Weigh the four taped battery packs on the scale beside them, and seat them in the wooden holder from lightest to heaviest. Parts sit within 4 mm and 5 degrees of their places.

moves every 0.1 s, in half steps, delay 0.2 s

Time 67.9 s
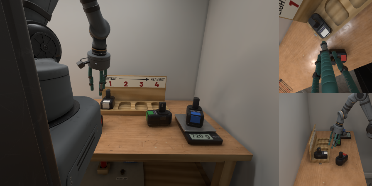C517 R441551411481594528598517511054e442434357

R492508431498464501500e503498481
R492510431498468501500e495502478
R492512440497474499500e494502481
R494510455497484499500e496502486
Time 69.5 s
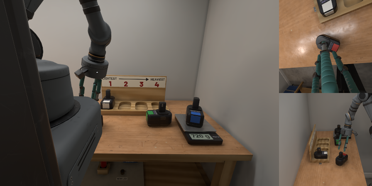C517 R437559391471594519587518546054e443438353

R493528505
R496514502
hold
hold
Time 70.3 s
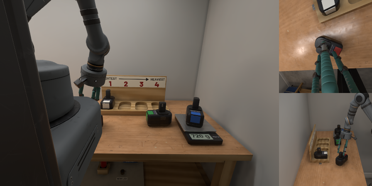C517 R435566392472594519587517546050e443443357

R500500500500500500460
R500500500500500500466
hold
hold
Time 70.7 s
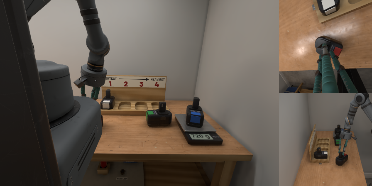C517 R435566392472594519587517546033e443443357

hold
hold
hold
hold
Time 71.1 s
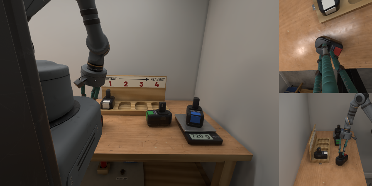C517 R435566392472594519587517546033e443443357

R504476505
R509450511500502500500
R518426527500508500500
R529410538501516502500
R536406548503522501500
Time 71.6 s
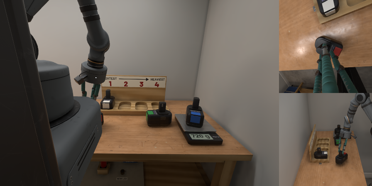C517 R437557394473594518588517543033e442437354

R538410553502526499500
R537424556502530499500
R540436559503534501500
R540448559504536500500
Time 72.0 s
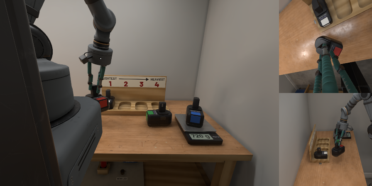C517 R444541404476595522594517529033e439433349

R542454558502536499500
R539462555502536499500
R539472555502536499500
R541484554502536499500
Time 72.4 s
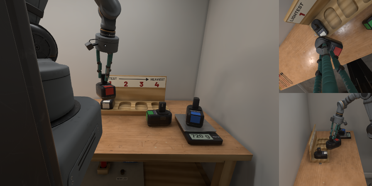C517 R452531416483595527599517503033e441433351

R541494556502536499500
R545506559502536499500
R546520561502536499500
R541546556502530499500
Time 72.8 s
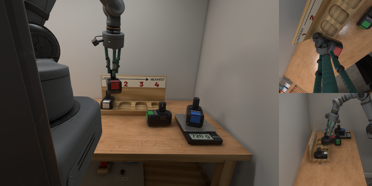C517 R461529429492595531596516477033e444436359

R536570550502522499500
R526584537503514501500
R519584524502510499500
R511568511
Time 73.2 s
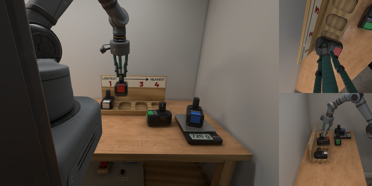C517 R470543442498595532589516458033e450444371

R503544503500502500500
R502520499
hold
hold
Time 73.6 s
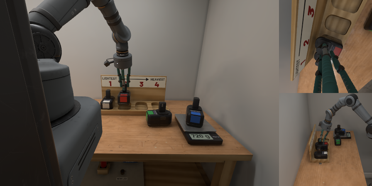C517 R471554444499595532588516455033e452450376

R499496498
hold
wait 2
R500508496504500500500
R500520496506500499500
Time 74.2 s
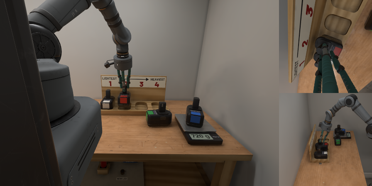C517 R471555444499595532588516455033e452450376

R500526496e498516501
R501524497
R499522498
R499520498502500499500
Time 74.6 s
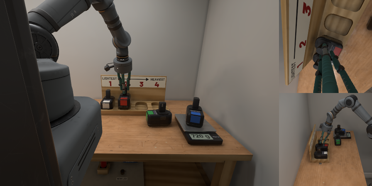C517 R472560443499594535588517456033e453453377

R499514498
R499508498500500500521
hold
hold
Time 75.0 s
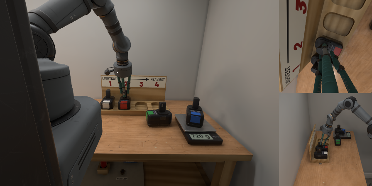C517 R472563443500594535588517456033e453455378

hold
hold
hold
hold
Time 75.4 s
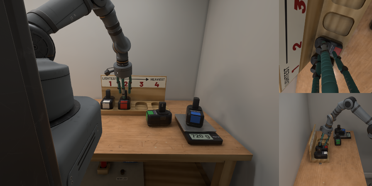C517 R471564443500594535588517456054e453455378

hold
R502472499
R507446495500504500500
R522440480500514500500
R539452464500526500500
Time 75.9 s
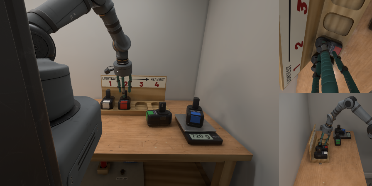C517 R472558443500594535588517455054e452452376

R548470460500534500500
R546488461500538500500
R542498465500538500500
R540498466499538498500
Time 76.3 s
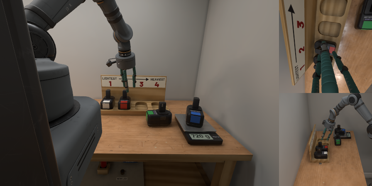C517 R481551435508593535575517436054e452446369

R538498466499538498500
R536498467499540498500
R537500469499540498500
R535500470500540500500
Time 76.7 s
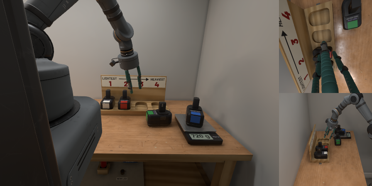C517 R490551427519593531551517416054e452445366

R535500470500540500500
R535500470499538498500
R533502471499538498500
R534504468500540500500
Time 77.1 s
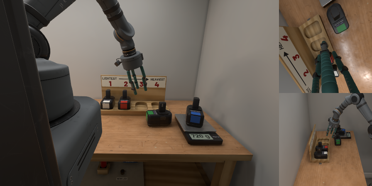C517 R497551421527593524525517405054e452445364

R534502468500540500500
R536502467501540497500
R537504465501538497500
R539504464500538500500
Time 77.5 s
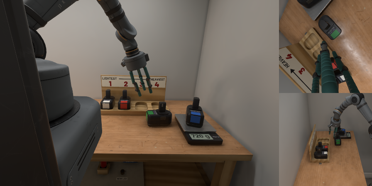C517 R504552415532593517500518402054e453447364

R544504460500538500500
R544508460500536500500
R537508465500528500500
R528508473499520498500
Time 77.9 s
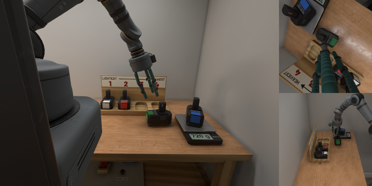C517 R514553405535593507471518406054e457449364

R515506485
R506502493
R502500499500500500500
R500500500
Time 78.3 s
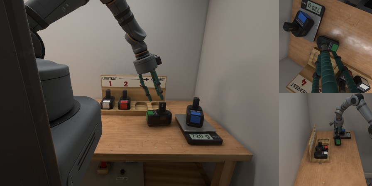C517 R517554403536593504465518408054e459450364

hold
hold
R503514503
R507532506
R510544509
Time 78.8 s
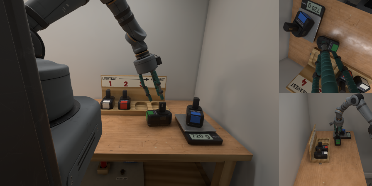C517 R517554403536593505465518408054e459451364

R512546508
R513538505
R512528502
R507514501
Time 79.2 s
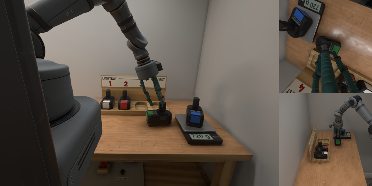C517 R519563404536593504465518408054e463457368

hold
hold
R497500499500498500460
R500500500500498500460
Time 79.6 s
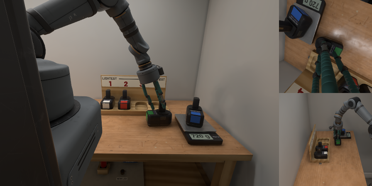C517 R520566405536593504465518408054e464458368

R500500500500500500460
R500500500500500500460
R500500500500500500460
hold
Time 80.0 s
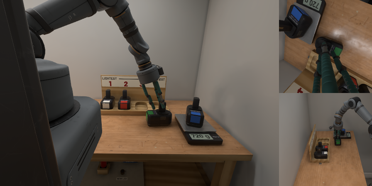C517 R520566405536593505465518408034e464458368

hold
hold
hold
hold
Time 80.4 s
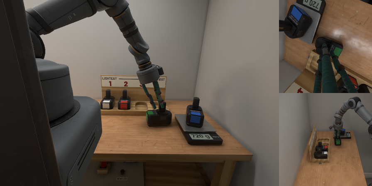C517 R520566405536593505466518408033e464458368

R498474505500498500500
R494448511500494500500
R489432526502482499500
R480434535502472499500
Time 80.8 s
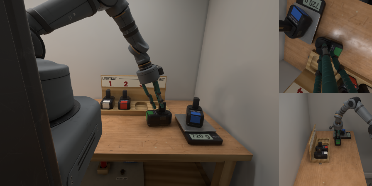C517 R520562406536593505467517407033e463455367

R478454540501466497500
R481478541499464498500
R481492536500462500500
R483492536500462500500
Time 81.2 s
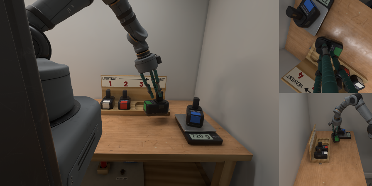C517 R516553412534593512486518403033e460449366

R485492530500462500500
R482494529500462500500
R484496529500462500500e502500499
R484494529500462500500e505500502
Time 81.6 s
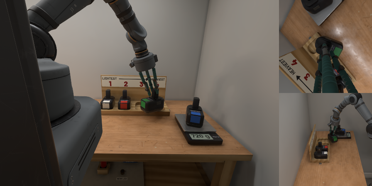C517 R512552420529593521514518403033e461448367

R481494528500462500500
R484494529501462497500
R484494529501462497500
R483494527500462500500
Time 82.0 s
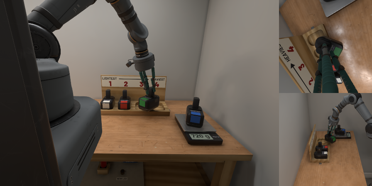C517 R508552427521593529544517412033e463448368

R481494528500462500500
R485494530500462500500
R481494532500462500500
R481494532500462500500
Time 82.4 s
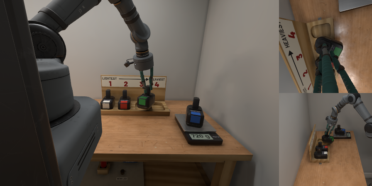C517 R504552433512594533567517427033e466449371

R477496534502462499500
R478500535502466499500
R481510532502474499500
R486514523500482500500
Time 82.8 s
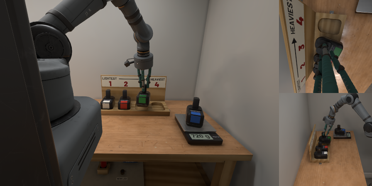C517 R501552440503594535582517446033e469451375

R494510511500490500500
R499500503
hold
hold
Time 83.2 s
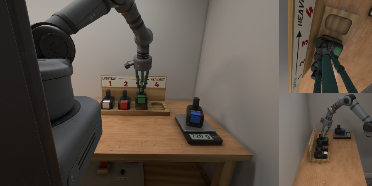C517 R498555444499594535588517456033e470454378

hold
hold
R501506497504502500500
R500518496506502499500
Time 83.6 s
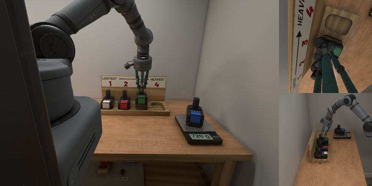C517 R498555444499594535588517456033e470454378

R500524496
R501524497502500499500
R501524497
R501520497
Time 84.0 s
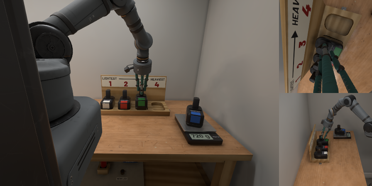C517 R498561444500593538588518456033e471456378

R499510498
R500506500500500500521
hold
hold
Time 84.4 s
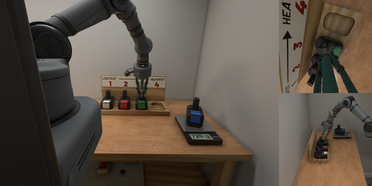C517 R498564444500593537588518456035e472458379

hold
hold
R499502498
hold
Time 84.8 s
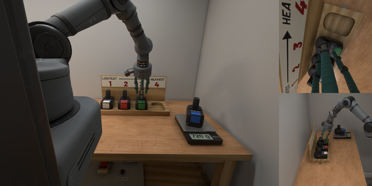C517 R498564444500593538588518456054e472458379

hold
hold
R500474500
R505448496
R527436477500504500500
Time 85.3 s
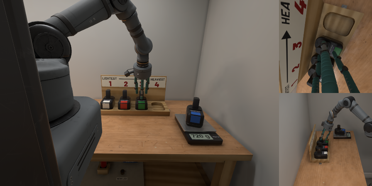C517 R498562444500593538588518456054e471457378

R550440459500506500500
R571458443500508500500
R581476435501510502500
R586484433501512502500
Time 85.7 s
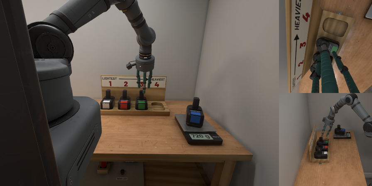C517 R506551438501592538586518453054e474450371

R586484433500514500500
R584486432500514500500
R584488432500514500500
R586490431500516500500
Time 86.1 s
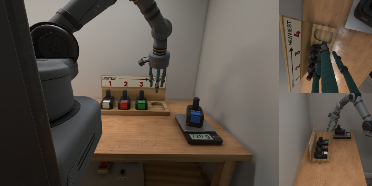C517 R526547422505592539581519444054e482447363

R586494431500516500500
R584498432500514500500
R584498432500514500500
R583498434500514500500
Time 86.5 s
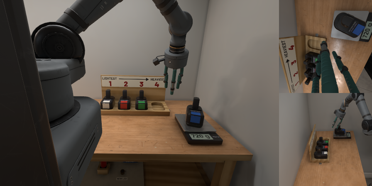C517 R542545409508592538575519437054e492448356

R577498437500510500500e545518472
R561502450500506500500e538514477
R539504468500504500500e529508486
R518504486e510504493
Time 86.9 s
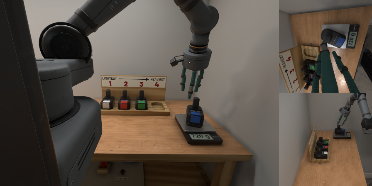C517 R560545394511592538569520431054e502450350

R507502497
R500500500499500498500
hold
hold
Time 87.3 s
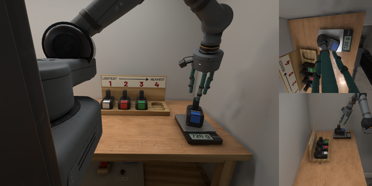C517 R563546392512592537569520430054e504451350

hold
R504516505
R507530510
R508544514
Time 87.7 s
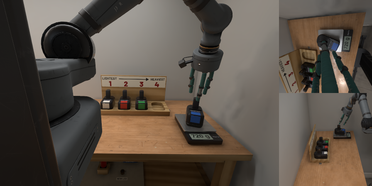C517 R563547392512592537569519430054e504452350

R507546517
R504540515
R503528512
R502514506
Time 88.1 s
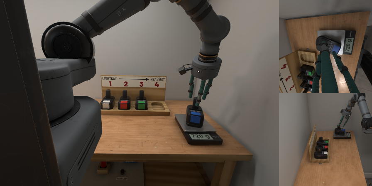C517 R564555395512592537568520430054e508457352

hold
hold
R499500498500500500460
R499500498500500500460
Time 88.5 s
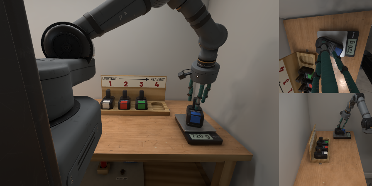C517 R565558396512592537569519430054e509458353

R500500500500500500460
R500500500500500500460
R500500500500500500460
R500500500500500500466
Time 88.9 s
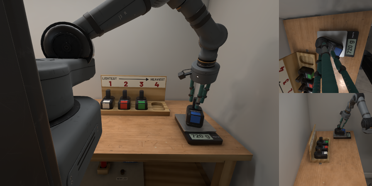C517 R565558396512592537569519430034e509458353

hold
hold
hold
hold
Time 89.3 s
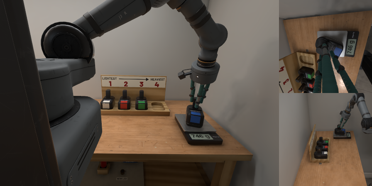C517 R565558396512592537569519430033e509458353

R492478508
R481458521500498500500
R463454551500492500500
R443462570502488499500
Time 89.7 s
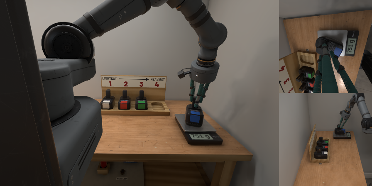C517 R563554398511592537569519430033e507456354

R433472583501484497500
R431480584499482498500
R431488584500480500500
R433494583502480499500
